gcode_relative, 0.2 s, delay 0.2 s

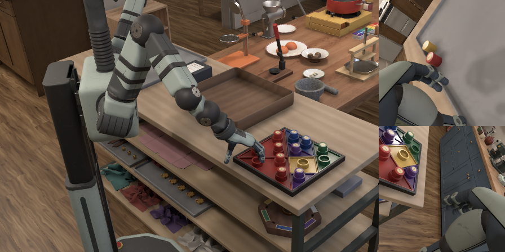R 433 -357 204, 0 0 -100, 100 0 0, 81, tips 13 -10 103, 18 89 104, 3 90 105, -11 90 102. L 51 685 59, 0 -1 -100, 55 -84 1, 50, tips 12 -8 105, 21 -70 106, 5 -70 105, -8 -34 55. Base. Camera 217 -1472 1039, 5 85 -53, 99 -11 -9

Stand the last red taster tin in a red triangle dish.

T1 G91 G1 X-0.3 Y0.7 Z0.4
T2 G91 G1 X-0.3 Y0.6 Z-0.4 A0.0 B0.0 C0.0 S50.0
M100 (base) -24.0 36.4 0.0
